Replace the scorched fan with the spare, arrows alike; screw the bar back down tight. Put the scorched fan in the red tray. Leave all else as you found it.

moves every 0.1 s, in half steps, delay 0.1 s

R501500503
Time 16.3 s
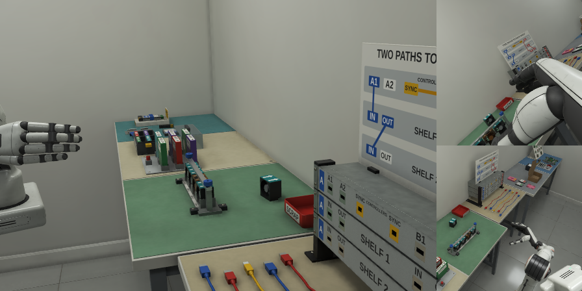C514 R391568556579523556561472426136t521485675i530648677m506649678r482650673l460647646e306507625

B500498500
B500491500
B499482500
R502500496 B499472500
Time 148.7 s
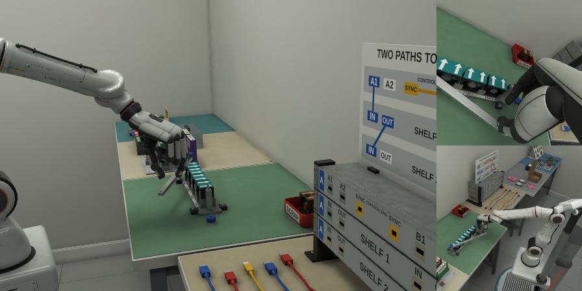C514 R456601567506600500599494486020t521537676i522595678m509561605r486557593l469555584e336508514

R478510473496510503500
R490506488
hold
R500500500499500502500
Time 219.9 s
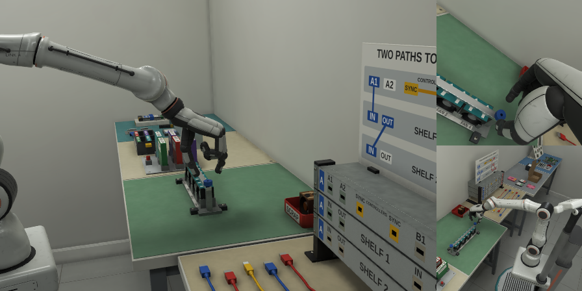C514 R486595569504600502597496524025t521534676i522599678m509562606r486557593l470556584e357507525

R474484600
R473496606
R473500606l500500501
R474498604
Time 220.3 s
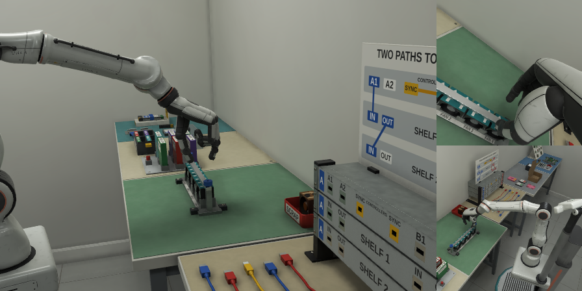C514 R480593591504600501597496524026t521534676i521599678m509562606r486557594l470556584e359507528

R472500603
R470500607
R472500603
R473500606
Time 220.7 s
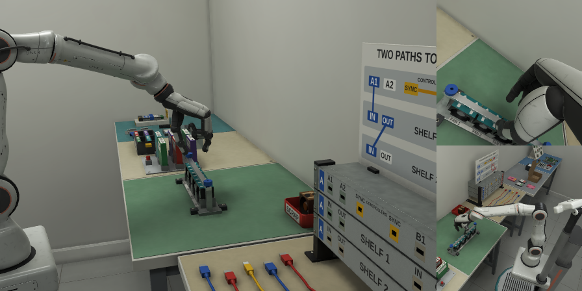C514 R474593614504600501597496523026t522534676i521599678m509562606r486557594l470556585e365508535

R474502604500498500500
R477504594
R480508571
R485510549
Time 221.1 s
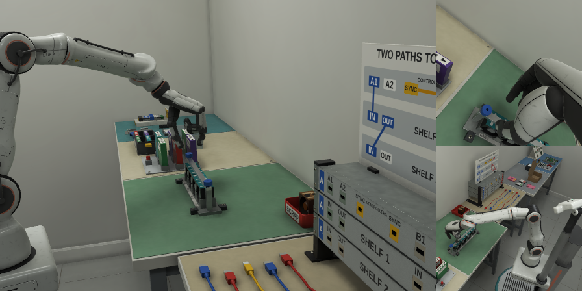C514 R469594635504600500597496524026t522534676i521599678m509562606r486557594l470556585e370511545

R493504521
R498500504
hold
hold
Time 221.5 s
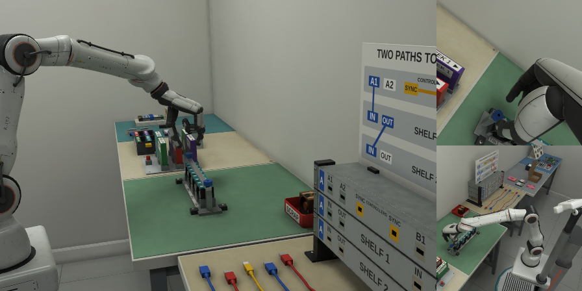C514 R469595638504600500597496524026t522534676i521599678m509562606r486557594l470556585e371512547

hold
hold
R498496495
hold
hold
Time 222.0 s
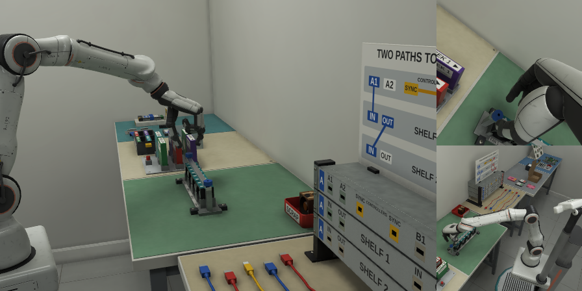C514 R469595638504600501597496524026t522534676i521599678m509562606r486557594l470556585e371512547

R499500497
R499514497
R499528497
R499532497
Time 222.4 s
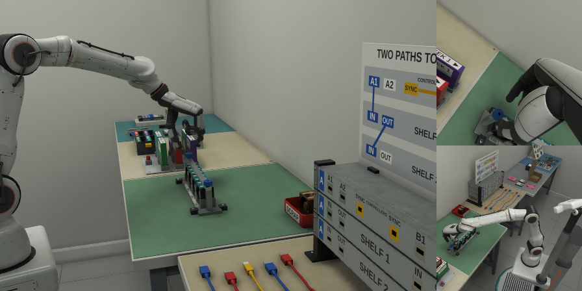C514 R469598638504600500597496524026t522534676i521599678m509562606r486557594l470556585e371512547

R499528497
R499526497
R499524497
R499512497
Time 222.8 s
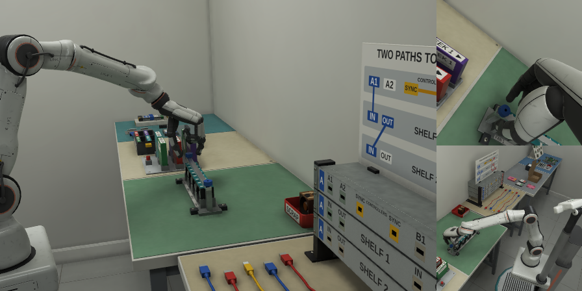C514 R469604638504600501597496524026t522534676i521599678m509562606r486557594l470556585e372512548

hold
hold
hold
Rt500505500i500494500
hold
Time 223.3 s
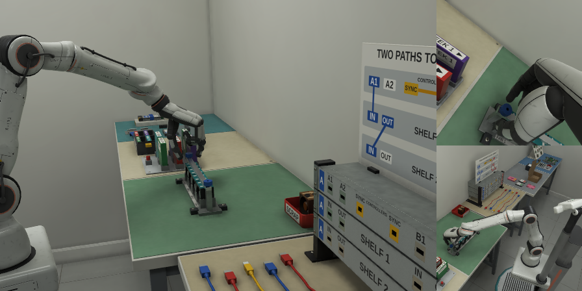C514 R469605638504600501597496524024t522535677i522598678m509562606r486557594l470556585e372512548

Ri500494500
Rt500504500i500494500
Ri500494500
Rt499504500i500493500
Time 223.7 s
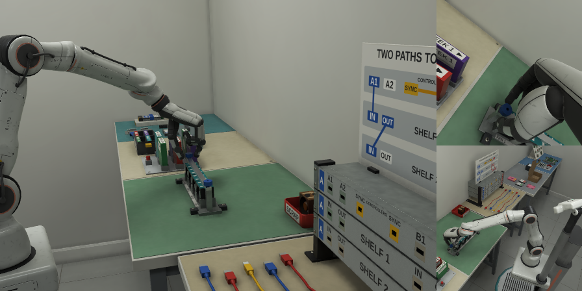C514 R469605638504600501597496524014t522541677i522590679m509562606r486557594l470556585e372512548

Rt499504500i500493500
Rt500504500i500498499
Rt501500500i500496499
Rt500504499i501492498m500500498r500500499l500500499
Rt501508498i502488497m500499495r500500496l501500496
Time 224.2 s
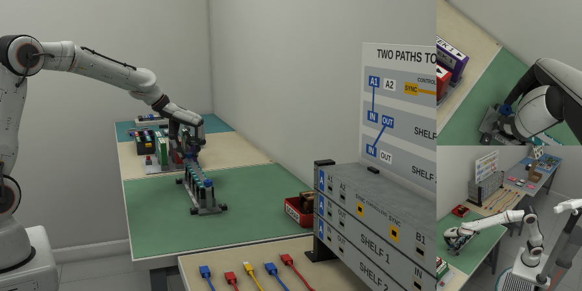C514 R469605638504600501597496524011t521543677i522587679m509562606r486557594l470556585e372512548

Rt501511497i502486496
Rm500500495r500500496l501501496
Rm500500495r500500496l501501496
Rr500500496
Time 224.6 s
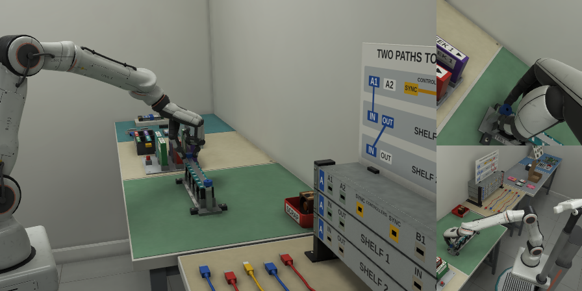C514 R469605638504600501597496524009t521544676i522586679m509562600r486557589l470557580e372512548

Rm500500496r500501496l500501497
Rm500500496r500501496l500501497
hold
Rm500500496r499501497l500501497
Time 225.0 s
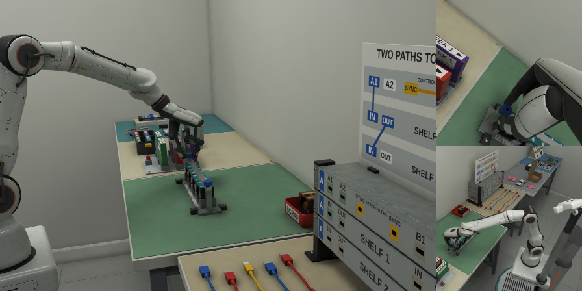C514 R469605638504600501597496524009t521544676i522586679m509562595r486558583l470558576e372512548

hold
Rm500501496r499502498l500501498
hold
hold
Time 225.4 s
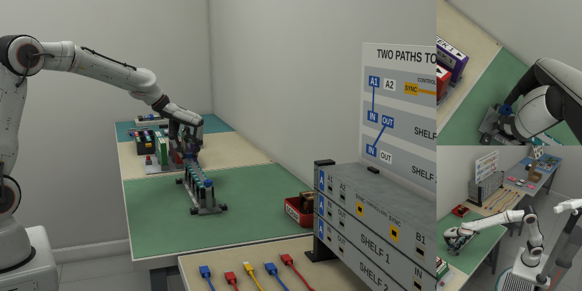C514 R469605638504600501597496524009t521544676i522586679m509563591r486559581l469559573e372512548

Rm500501499r500502498l500500499
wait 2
Rt501506498i501494498m500499502r500499502l500500502
Rt500496500i500504500m500499504r500498504l501499503
Rt498495500i502504500m500499504r500498504l501499503
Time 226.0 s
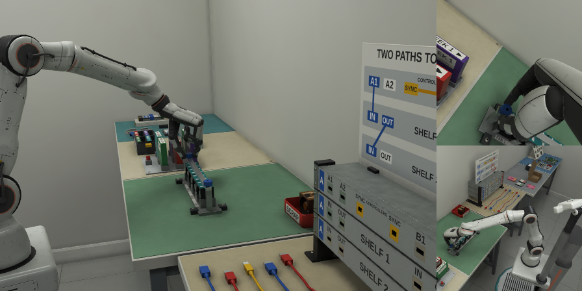C514 R469605638504600501597496524010t521544676i522586679m509564591r486560580l468559573e372512548

Rt492497500i508502500m500500503r500499503l501499503
Rt485503500i513497500m500500503r500500503
Rt484508500i515493500m500500503l501500502
Rt490509500i510492500r500500502
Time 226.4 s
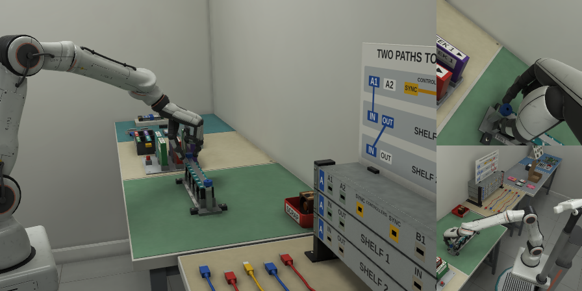C514 R469605638504600501597496524012t509542676i534587679m509563595r486559585l469558577e372512548

Rt499510500i502491499m500500502l500500501
Rt506511499i495489497r500499501l500500501
Rt509512499i493488497r500500501
Rt510506500i494491498m500500501r500500501l501500501
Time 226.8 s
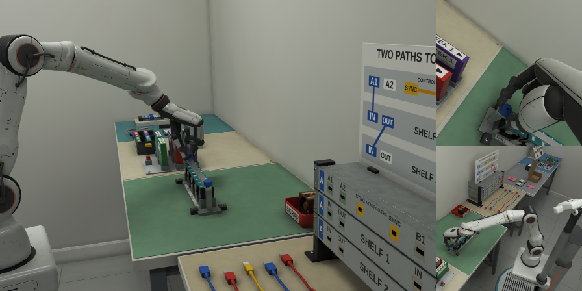C514 R469605638504600501597496524000t505552676i538579678m509563598r486558587l469558578e372512548

Rt510506499i495492497r500500501
Rt511506498i495492496
Rt512506498i494492496l500500501
Rt512507498i493491496m500500501r500500501
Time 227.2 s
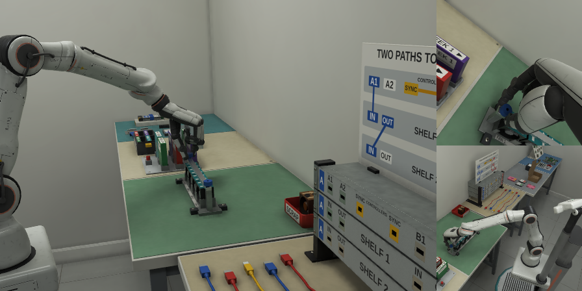C514 R469605638504600501597496524001t508550676i535581679m509563598r486558588l469558579e372512548

Rt513508497i493491496
Rt512510497i494489496
Rt511511497i496488496
Ri498488496
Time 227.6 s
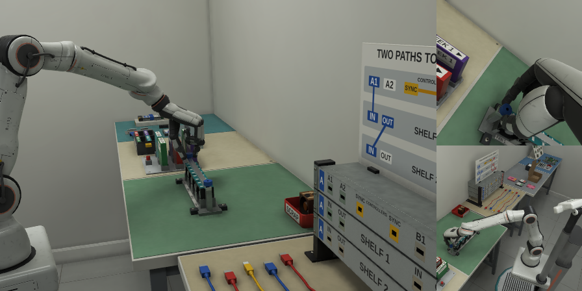C514 R469605638504600501597496524008t518545677i525586679m509563599r486558589l469558580e372512548

Rt503498500i498501500
Rt501495500i499504500
Rt500495500i500504500
Rt495497499i505502499
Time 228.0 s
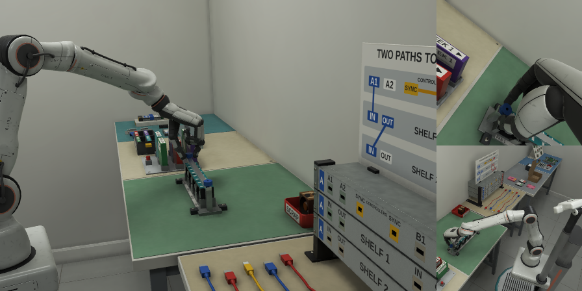C514 R469605638504600501597496524013t521542677i523588679m509563599r486558589l469558580e372512548

Rt488502500i511498500
Rt484507500i515494500
Rt486509500i512492500
Rt495509499i505492499
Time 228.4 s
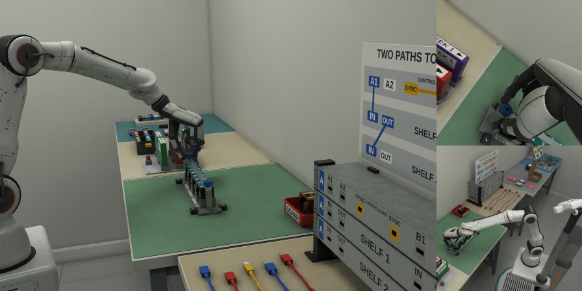C514 R469605638504600501597496524009t506544677i537585679m509563599r486558589l469558580e372512548

Rt504510499i498490498
Rt509512499i493488497
Rt510507500i494491498
Rt510506499
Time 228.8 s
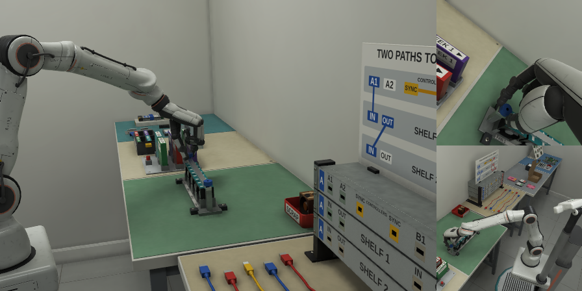C514 R469605638504600501597496524000t505552676i537579679m509563599r486558589l469558580e372512548

Rt511506499i495492497
Rt511507498i494492496
Rt511507498i493491496
Rt512508497i493491496
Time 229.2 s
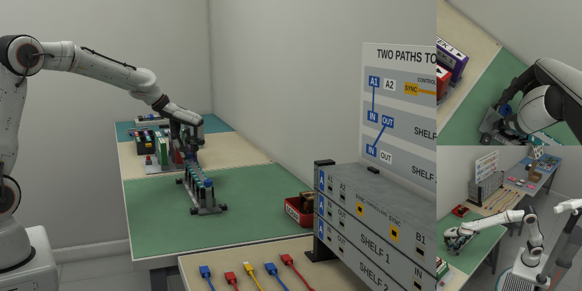C514 R469605638504600501597496524003t510549677i533582679m509563599r486558589l469558580e372512548

Rt512509497i494490496
Rt511510497i495489496
Rt509512496i496488496
Rt503499499i496500499
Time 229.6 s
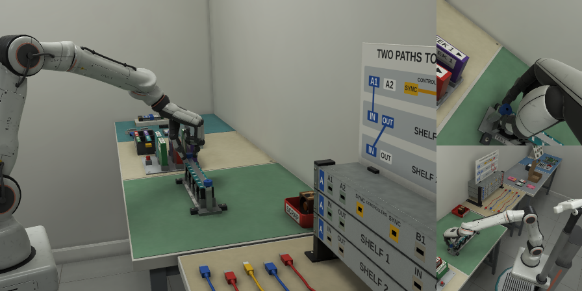C514 R469605638504600501597496524008t519545677i525585679m509563599r486558589l469558580e372512548

Rt502497500i499503500
Rt501495500i500504500
Rt498497500i503503500
Rt491499500i509500500
